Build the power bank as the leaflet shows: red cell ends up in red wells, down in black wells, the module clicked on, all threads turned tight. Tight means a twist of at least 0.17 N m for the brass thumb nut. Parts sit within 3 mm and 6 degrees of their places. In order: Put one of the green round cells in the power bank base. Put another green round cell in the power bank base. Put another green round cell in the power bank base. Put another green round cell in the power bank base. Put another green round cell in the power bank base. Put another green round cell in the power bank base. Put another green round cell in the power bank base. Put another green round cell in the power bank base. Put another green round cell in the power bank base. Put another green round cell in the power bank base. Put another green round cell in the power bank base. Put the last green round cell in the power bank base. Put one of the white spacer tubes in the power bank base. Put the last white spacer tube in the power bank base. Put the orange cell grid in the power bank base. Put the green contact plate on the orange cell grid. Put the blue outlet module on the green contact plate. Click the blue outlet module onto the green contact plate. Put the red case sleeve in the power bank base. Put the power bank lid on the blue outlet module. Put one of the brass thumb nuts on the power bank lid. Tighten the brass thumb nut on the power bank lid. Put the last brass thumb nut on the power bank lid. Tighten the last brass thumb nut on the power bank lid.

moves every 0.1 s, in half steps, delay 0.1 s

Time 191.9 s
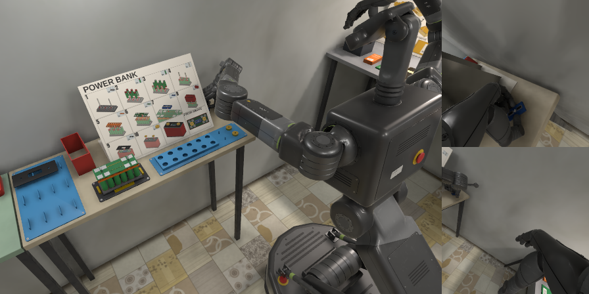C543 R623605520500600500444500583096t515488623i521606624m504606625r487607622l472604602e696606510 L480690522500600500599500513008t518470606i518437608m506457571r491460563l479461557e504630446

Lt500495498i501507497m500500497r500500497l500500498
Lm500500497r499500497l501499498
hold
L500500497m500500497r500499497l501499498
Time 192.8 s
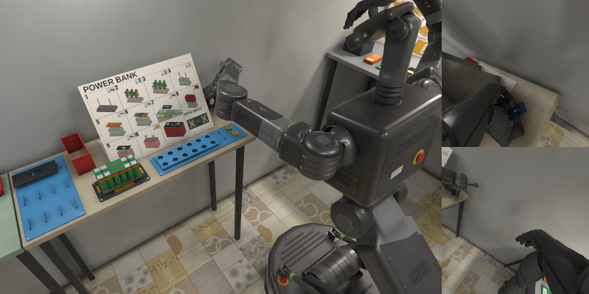C543 R623605520500600500444500583096t515488623i521606624m504606625r487607622l472604602e696606510 L480690522500600500599500513008t518470607i518438608m506457564r490459557l479459552e504630446

L500482497
L500460497
L505444496
L533438492
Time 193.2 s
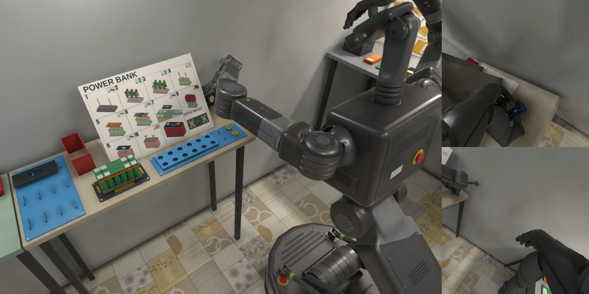C543 R623605520500600500444500583096t515488623i521606624m504606625r487607622l472604602e696606510 L480684522500600500599500513009t518470607i518438608m506456563r490458556l478458551e504627445

L564446481
L584466458e480472477
L585486431e466480465
L577496411e461476456
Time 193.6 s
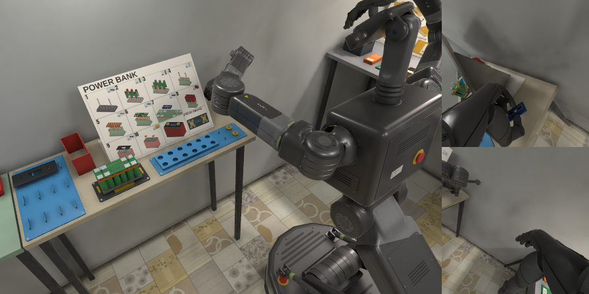C543 R623605520500600500444500583096t515488623i521606624m504606625r487607622l472604602e696606510 L495677515499600501599501512009t518470607i518438608m506456563r490458556l478458551e500622441

L569500402e466458455
L558498393e473438452
L540496390498502499500e472440444
L499494392498514499500e457460420
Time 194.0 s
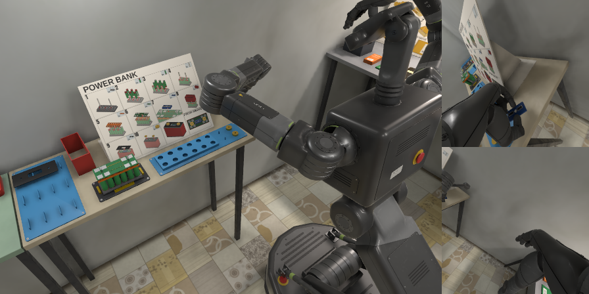C543 R623605520500600500444500583096t515488623i521606624m504606625r487607622l472604602e696606510 L506676495499600501599501512009t518470607i518438608m506456563r490458556l478458551e493612430

L456492399497526498500e445476393
L420488410497532498500
L410486420498532499500
L405486426500530500500
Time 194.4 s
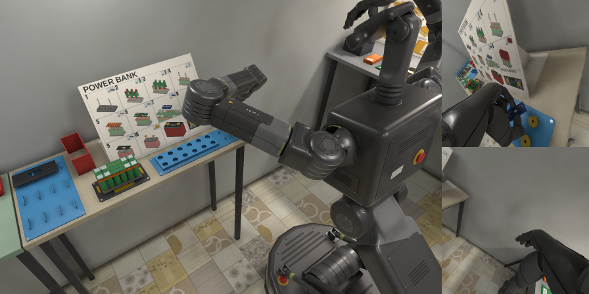C543 R623605520500600500444500583096t515488623i521606624m504606625r487607622l472604602e696606510 L494675477500600500600500492009t518470607i518438608m506456563r490458556l478458551e482609407

L405486426500530500500
L405486426500530500500
L404486428500530500500
L404486428500530500500
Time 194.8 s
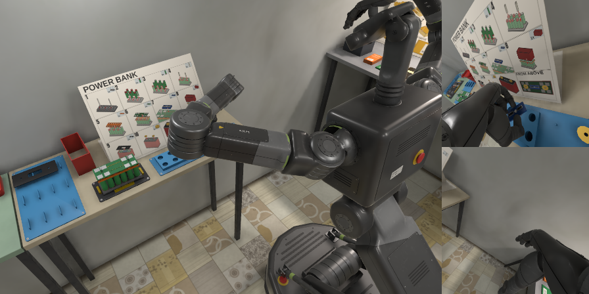C543 R623605520500600500444500583096t515488623i521606624m504606625r487607622l472604602e697606510 L475672463500600500596500472009t518470607i518438608m506456563r490458556l478458551e478614379

L404486428500530500500
L407484427499530502500
L407486427499530502500
L406486429500532500500
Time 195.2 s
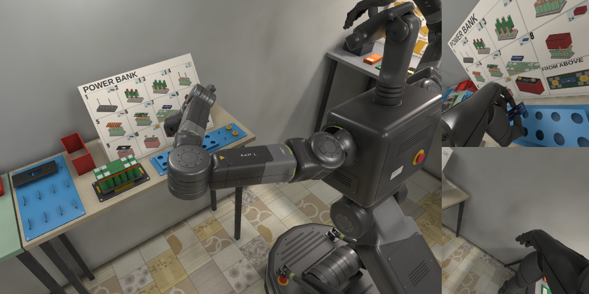C543 R623604520500600500444500583096t515488623i521606624m504606625r487607622l472604602e696606510 L455670449500600500588500453009t518470607i518438608m506456563r490458556l478458551e481622357

L406486429500532500500
L406486429500530503500
L406486429500530503500
L406486429500532500500
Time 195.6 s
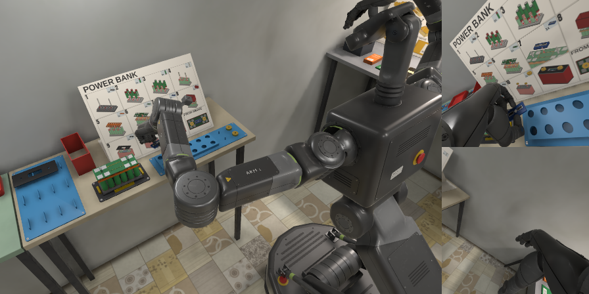C543 R623604520500600500444500583096t515488623i521606624m504606625r487607622l472604602e696606510 L436667435500600500576500435009t518470607i518438608m506456563r490458556l478458551e485627346

L407484430500532500500
L407486430499532502500
L409490431500530503500
L428508446500524503500
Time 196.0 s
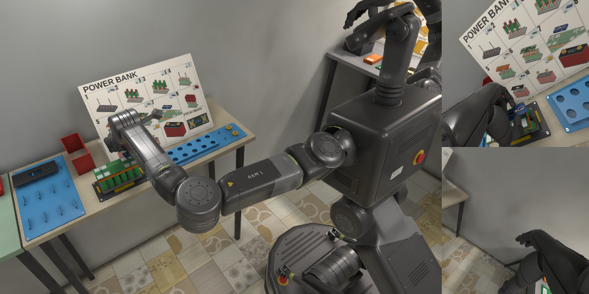C543 R623604520500600500444500583096t515488623i521606624m504606625r487607622l472604602e696606510 L418665421501600500561500421009t518470607i518438608m506456563r490458556l478458551e485627346

L448526459499516502500t499495497i502508496m500499500r500499499
L474522481499510502500
L492508494
hold
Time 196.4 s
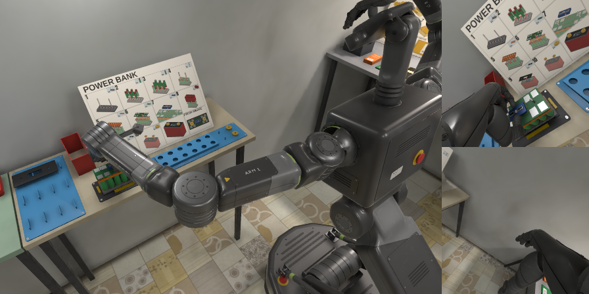C543 R623604520500600500444500583096t515488623i521606624m504606625r487607622l472604602e696606510 L410669416500600500554500416009t518470607i519438608m506455563r490457556l478458551e484626349

hold
hold
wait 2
L505496504
Re498500499 Le500492500
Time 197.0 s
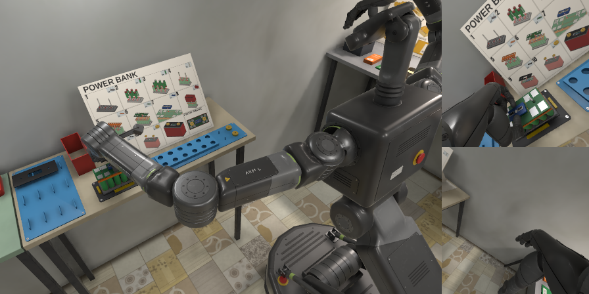C543 R623604520500600500444500583096t515488623i521606624m504606625r487607622l472604602e696606510 L410669416500600500554500416009t518470607i519438608m506455563r490457556l478458551e484626349

hold
hold
hold
hold
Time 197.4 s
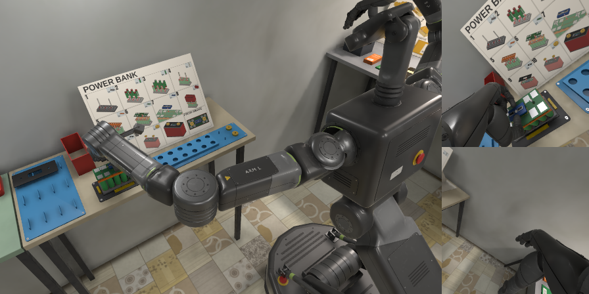C543 R623604520500600500444500583096t515488623i521606624m504606625r487607622l472604602e696606510 L411669416500600500554500416009t517470607i519438608m506455563r490457556l478458551e484625349

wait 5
L503496500500498500500
L501498498500492500500
L500500497500490500500
L500502497
L501506498
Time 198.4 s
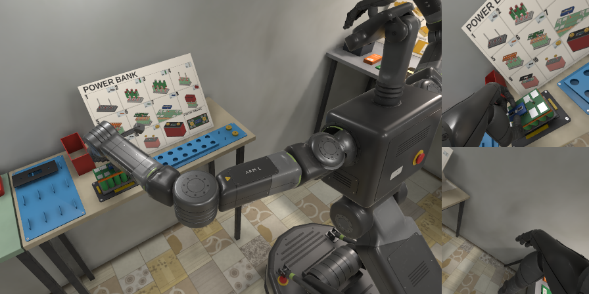C543 R623604520500600500444500583096t515488623i521606624m504606625r487607622l472604602e696606510 L410669416500600500558500419009t517470607i519438608m506455563r490457556l478458551e484626348

L503506500
L502504501
hold
hold
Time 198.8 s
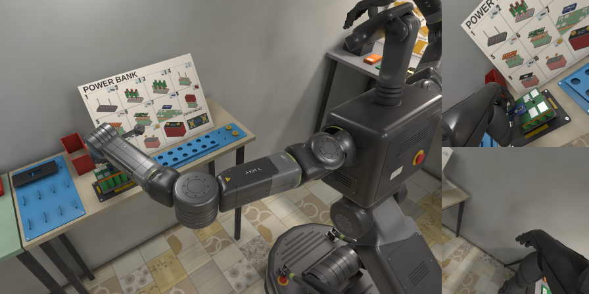C543 R623604520500600500444500583096t515488623i521606624m504606625r487607622l472604602e696606510 L410670416500600500558500419009t517470607i519438608m506455563r490457556l478458551e484626348

hold
Lt500497499i500504498
Lt500500501i500501500
Lt500501500i500499500
Lt500502500i500498500
L503490500t500503500i500497500
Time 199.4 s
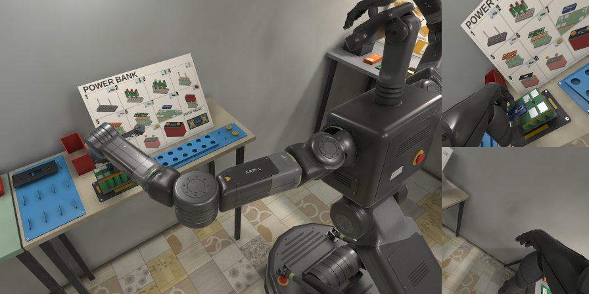C543 R623604520500600500444500583096t515488623i521606624m504606625r487607622l472604602e696606510 L410670416500600500558500419010t517471607i519438608m506455563r490457556l478458551e484626348

L503478500t500498499i499502499m500502511r500502510l501503509
L502476501t501493498i500506498m500502510r500502509l501503507
L503484502t501492497i501507497m500501505r500501505l500501504
Lt500497500i500503500m500499503r500500503l500500502
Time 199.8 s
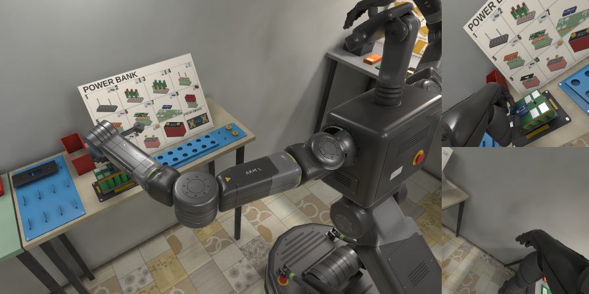C543 R623604520500600500444500583096t515488623i521606624m504606625r487607622l472604602e696606510 L410668416500600500558500419005t518468606i518440607m506457572r490460564l479461558e484626348

Lt500499501i500502501l500500502
hold
Lt500498500
Lt500500499
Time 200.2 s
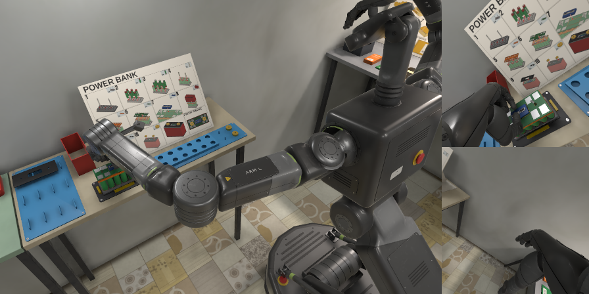C543 R623604520500600500444500583096t515488623i521606624m504606625r487607622l472604602e696606510 L411667416500600500558500419000t518465606i518443608m507456574r490459566l478461560e484626348

Lt500497498i501504498m500500499r500500499l501500499
L503504500t499500500i500500501m500500501r500500501l501500500
L503510500t500498499i500502499m499500500r500500499l500500499
Lt500500501i500499501m500500501r500500501l500500501
Lt500499500i500501499l500499500
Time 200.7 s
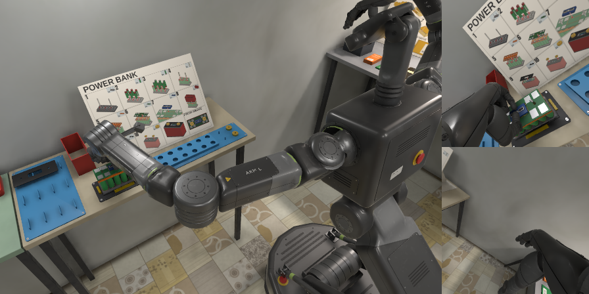C543 R623604520500600500444500583096t515488623i521606624m504606625r487607622l472604602e696606510 L411669416500600500558500419000t518464605i519444607m506456574r490460565l479461559e484626348

Lt501497499i501504498m500500498r500500498l500500499
Lt500499501i500499501m499500500r500501500l501500500
Lm500500501
L502500501r500500501l500500501
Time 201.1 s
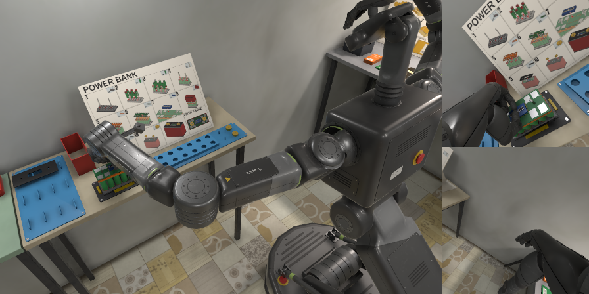C543 R623604520500600500444500583096t515488623i521606624m504606625r487607622l472604602e696606510 L411669416500600500558500419000t518462606i519444608m506456574r490460566l479461559e484626348

L502506501
L502512501
L501516498
L501520498
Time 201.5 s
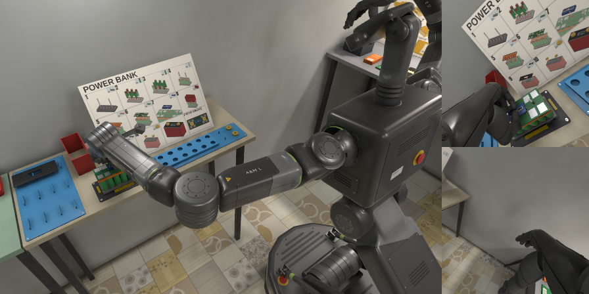C543 R623604520500600500444500583096t515488623i521606624m504606625r487607622l472604602e696606510 L411670416500600501558501419000t517461605i519444608m506456575r490460566l478461560e484626348

L500524500t500502502
L501528498t500503503
L500532497i499499501
L500536497t501504505
